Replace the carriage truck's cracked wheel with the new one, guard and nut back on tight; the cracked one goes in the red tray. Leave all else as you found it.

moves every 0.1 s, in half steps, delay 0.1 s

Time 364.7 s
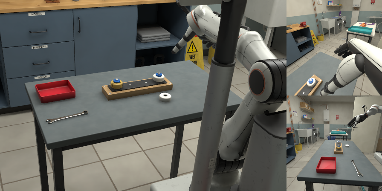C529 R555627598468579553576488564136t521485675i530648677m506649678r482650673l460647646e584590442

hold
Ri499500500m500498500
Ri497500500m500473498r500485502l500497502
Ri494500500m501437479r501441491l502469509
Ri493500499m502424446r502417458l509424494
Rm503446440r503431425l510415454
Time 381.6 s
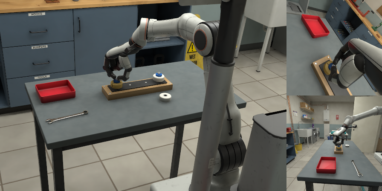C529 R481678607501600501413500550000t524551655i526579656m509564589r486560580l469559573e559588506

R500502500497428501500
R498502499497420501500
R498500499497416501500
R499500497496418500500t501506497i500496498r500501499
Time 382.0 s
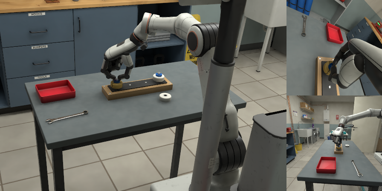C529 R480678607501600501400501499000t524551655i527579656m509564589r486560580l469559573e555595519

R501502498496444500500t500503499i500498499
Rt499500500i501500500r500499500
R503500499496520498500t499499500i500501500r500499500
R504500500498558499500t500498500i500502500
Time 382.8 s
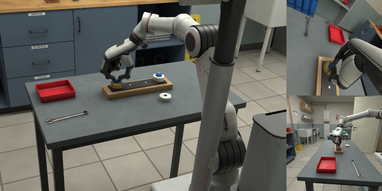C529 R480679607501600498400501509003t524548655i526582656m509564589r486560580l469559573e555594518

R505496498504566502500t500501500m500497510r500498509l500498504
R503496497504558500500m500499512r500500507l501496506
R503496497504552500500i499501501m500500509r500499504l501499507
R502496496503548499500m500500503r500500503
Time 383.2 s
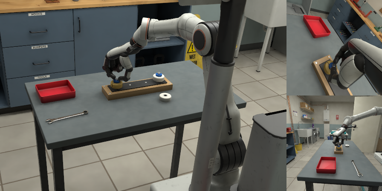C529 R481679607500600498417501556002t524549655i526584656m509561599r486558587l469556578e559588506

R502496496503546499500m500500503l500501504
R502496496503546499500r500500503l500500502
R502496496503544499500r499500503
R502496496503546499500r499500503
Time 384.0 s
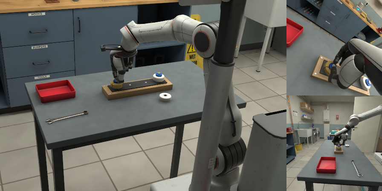C529 R482678607499600499475501597003t524549655i525585657m509561605r486558593l469556584e557586498

R502498496502578496500
R501498498502588496500
R501498498500590496500
R501498498500588496500t500501500i500498500
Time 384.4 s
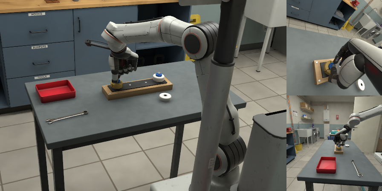C529 R482678606498600500532501595003t524549655i525585657m509561605r486557594l469556584e549589502

R499498497500588496500t500505500i500494500
R500500496499582497500i501494500
R500500496499566497500t500499500i501494500
R503502499499536497500t500499499i500499499
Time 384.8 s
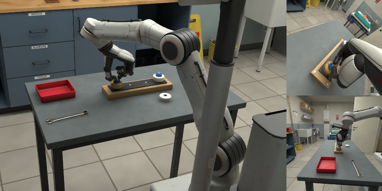C529 R481678606499600501582501557000t524552655i526581657m509561605r486557594l469556584e534600513

R503502499496512498500t501502498i500497498r500500499
Rt501504498i501496497m500501497r500501496l501501497
Ri501496498m500500495r500500496l501501496
R503500499500488500500r500500496
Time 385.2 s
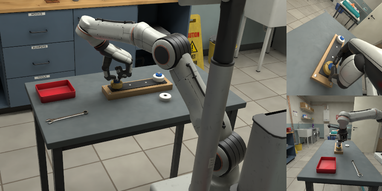C529 R481678605500600500591500542000t524551654i526579656m509561605r486557593l469556584e530605517

R504500502500456500500t501505498m500500495r500500496l500501497
R504498502500430500500i501495498m500500496r500501496l500501497
R504498502500420500500t501506498m500500496r500501496l501501497
R502498501501414503500m500500496r500501496l501501497
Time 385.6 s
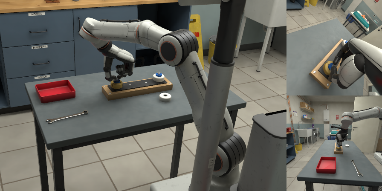C529 R482678606501600499575500567000t524551654i526579656m509562597r486557587l470557579e536598511

R502500501501410503500m500500496r500501496l500501497
R502500501501408503500m500500496r500501496l500501497
R503500499501414503500m500501497l500501497
R503500499501430503500m500501497r499502498
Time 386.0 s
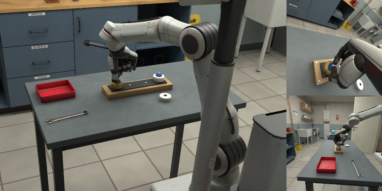C529 R482678607501600499516501599000t524551655i527579656m509562592r486558582l469559575e550589501

R501500498500440504500
R501500498500446504500m500501498r499502498l500500499
R501500498501452503500
R501502498501454503500
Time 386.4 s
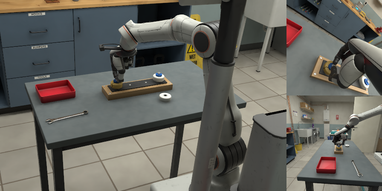C529 R482678607501600499467501595000t524552655i526579656m509563589r485560580l469560573e557586498

R501502498499454502500
R503502499499456502500
R503502499499456502500
R500502500499454502500
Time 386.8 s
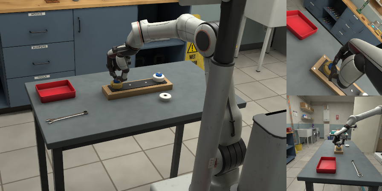C529 R481678607501600500440501580000t524552655i526579656m509564589r485561579l469560572e559586500

R500502500499452502500
R501502498497448501500
R501502498497442501500
R501502498497436503500
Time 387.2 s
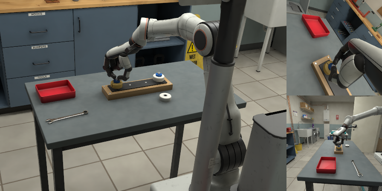C529 R481678607501600501413501549000t524551655i526579656m509564589r485561579l469560572e558588506

R499502497497426503500
R499502497497420501500
R499502497496416500500
R499500497496418500500i500496498
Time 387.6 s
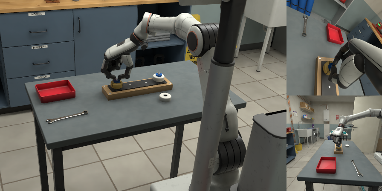C529 R480678607500600501400500497000t524551655i527579656m509564589r485561579l469560572e555595520

R501500498496446500500t500502499i500498499
Rt500499500i500501500
R503502499498524499500
R503502499498562499500t500498500i500502500
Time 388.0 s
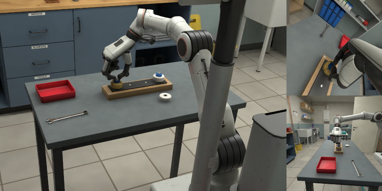C529 R480678607500600500409500458000t524551655i526579656m509564589r485561579l469560572e550605531

R505498498500580500500t500497500i500503500
R505496498502584501500t500497500
R505496498504580502500i500502500
R505496498504572502500t500501500i500502500m500499503r500499502l500499502
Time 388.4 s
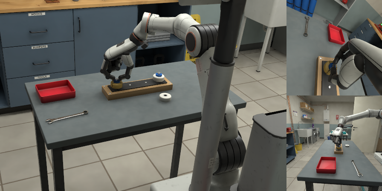C529 R480678607501600498401501510003t524548655i526582656m509564589r485561579l469560572e556594518

R503494497504564502500t500501500i499501500m500499508r500498506l501498505
R503494497504558500500m499500510r501498505l501496506
R503496497504552500500m499500509r501498509l500499505
R502496496503548499500m500499508r500499506l500500505
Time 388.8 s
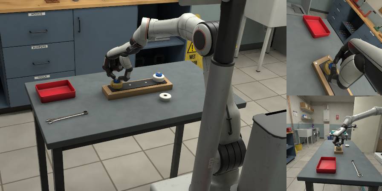C529 R481678607500600498418501557003t524548655i525584656m509562596r486559584l469557577e559588505

R502496496503546499500r500499506l501501504
R502496496503544499500m500500503
R502496496503544499500m500501502r500500503l501500502
R502496496501546498500l500499502
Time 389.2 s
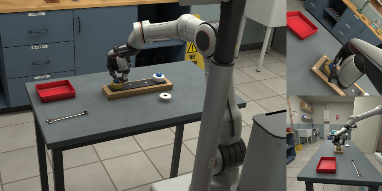C529 R482678607499600499443501582003t524548655i525584656m509561604r486557592l469557582e559586500

R501496498501548498500
R501496498503552497500
R501498498503556497500l501499501
R501496498502566496500
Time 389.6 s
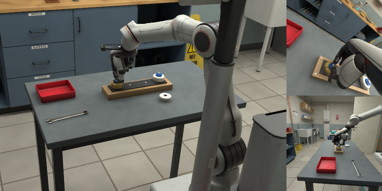C529 R482678607499600499476501597003t524548655i525584656m509562605r486557594l469556584e557586498

R503498497499578497500
R501496498502588496500
R501498498502592496500
R499498497500590496500t500502500i500499500
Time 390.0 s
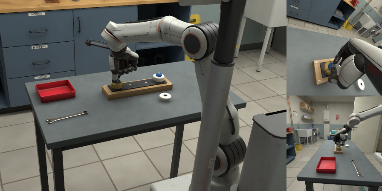C529 R482678606499600499533501594003t524548655i525584656m509562605r486557594l470555585e548590502

R502498496500586496500t500505500i500495500
R500500496499582497500t500505500
R499500497499564497500t500499500i500495500
R500502500499534497500i501495500
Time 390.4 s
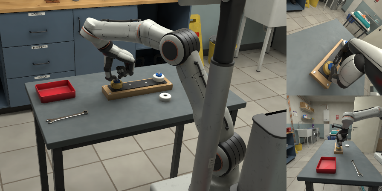C529 R482678605499600501583500555000t524551655i526581657m509562605r486557594l470555585e534600513

R503500499t500501499i500499499
Rt501504498i501497498m500500498r500500498l500501498
Rm500499495r500500496l501500496
Rt501505499r500500496l501500496
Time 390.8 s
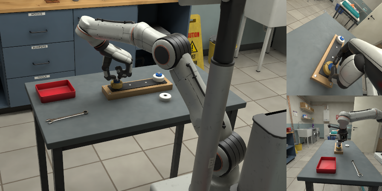C529 R481678605500600500591500542000t524551654i526579656m509562605r486557593l470555584e530605517

R503498499498484499500i500496498m500500495r500500496l501501496
R504498502498454499500t501505498m500500495r500500496l501501496
R504500502499430502500t501506497i501494497r500500496
R504500500501418503500i501494498m500500496r500501496l500501497
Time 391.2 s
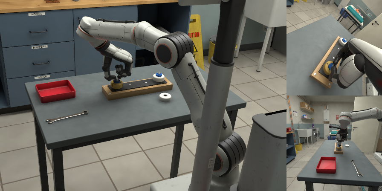C529 R481678606501600499583500556000t524552655i526580656m509562598r486557588l470557579e533601514

R504500502501414503500m500500496r499501496l500501497
R504500502501410503500
R503500499501408503500i501495498m500501496r499501497l500501497
R503500499501414503500
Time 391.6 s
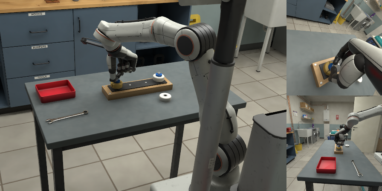C529 R482678606501600499532501595000t524551655i526579656m510562593r486557583l470558575e547590503

R503500499501430503500
R503500499501440503500m500501499r500502498l500501499
R503500499499448502500
R503500499499450502500
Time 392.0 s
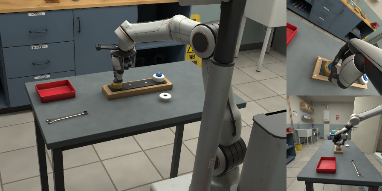C529 R482678607501600499476501597000t524551655i526579656m510563590r486559581l469559573e557586498

R503500499500454504500r500502499
R503502499500456504500
R503502499499456502500
R503502499499456502500
